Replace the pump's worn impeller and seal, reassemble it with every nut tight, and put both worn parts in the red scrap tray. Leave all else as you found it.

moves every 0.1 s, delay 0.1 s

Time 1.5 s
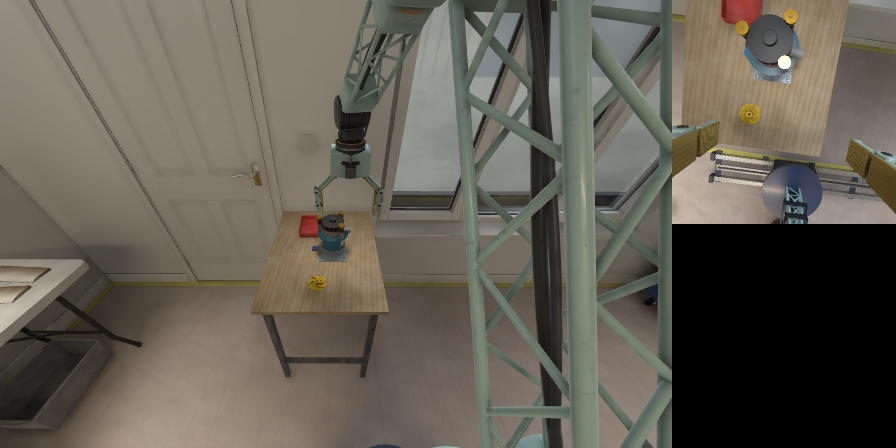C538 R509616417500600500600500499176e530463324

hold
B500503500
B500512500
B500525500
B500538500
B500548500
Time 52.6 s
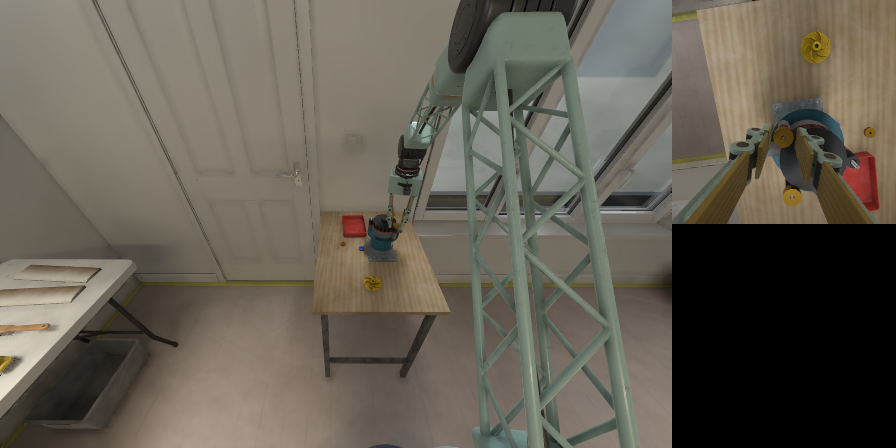C538 R566651450500600500404500529037e559491360

R500500499500541500500
R500500500500543500500
R500500500500543500500
R500500500500542500500
R500500500500542500500
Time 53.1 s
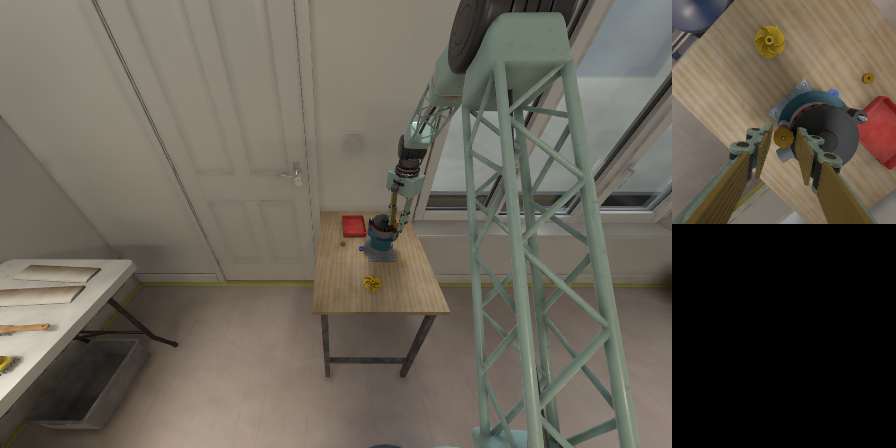C538 R566651450500600500445500583037e559491360

R500500500500542500500
R500500500500542500500
R500500500500542500500
R500500500500542500500
R500500500500542500500
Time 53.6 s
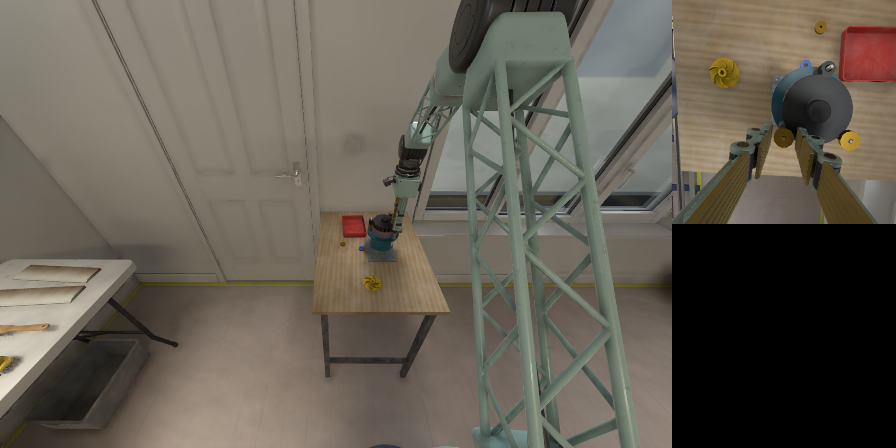C538 R566651450500600500517500598037e559491360

R500499500500542499500
R500500500500542500500
R500500500500542500500
R500500500500543500500
R499501500500542500500
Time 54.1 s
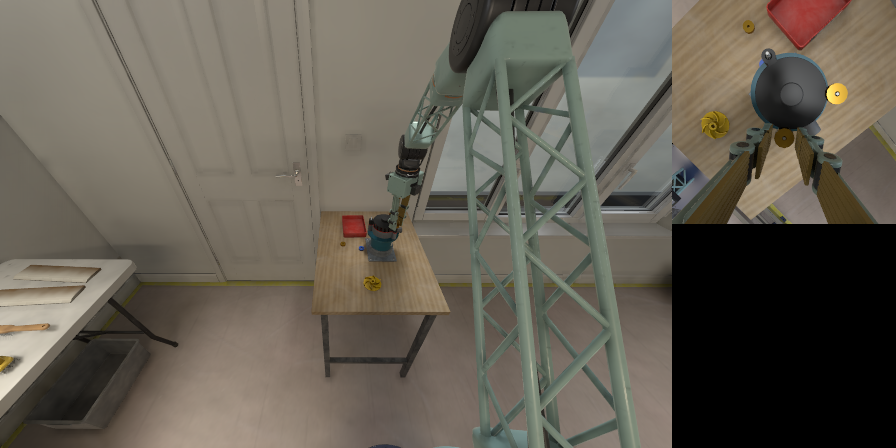C538 R566651450500600500581500559037e559491360

R500500500500542500500
R500500500500542500500
R500500500500542500500
R500500500500542500500
R500499500500542500500
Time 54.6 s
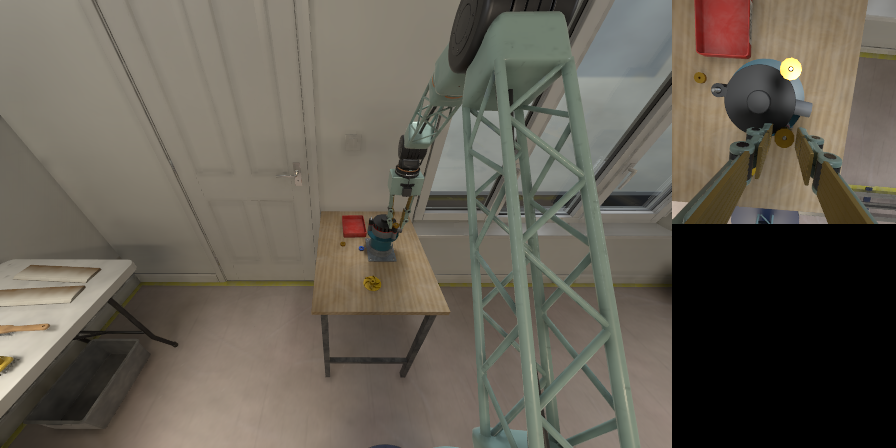C538 R566651450500600500599500487037e559491360

R500500500500542500500
R500500500500542500500
R500500500500542500500
R500500500500542500500
R500500500500542500500
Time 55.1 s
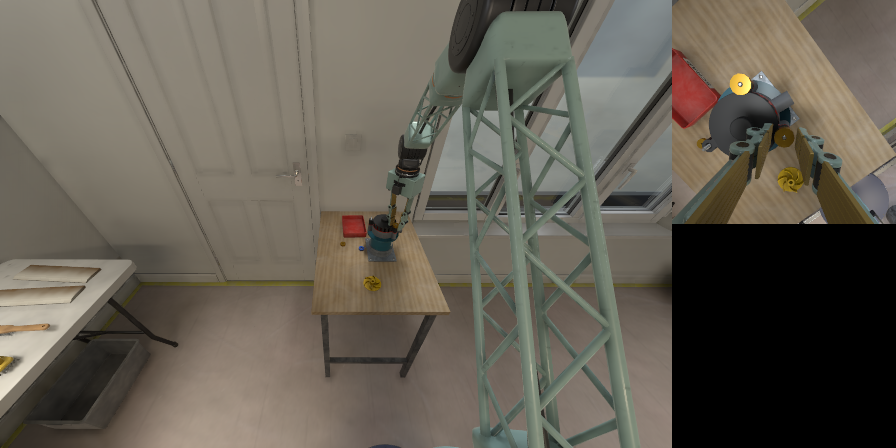C538 R566651450500600500562500422037e559491360

R500500500500543500500
R500500500500543500500
R500500500500542500500
R500500500500537500481
R500500500500522500500
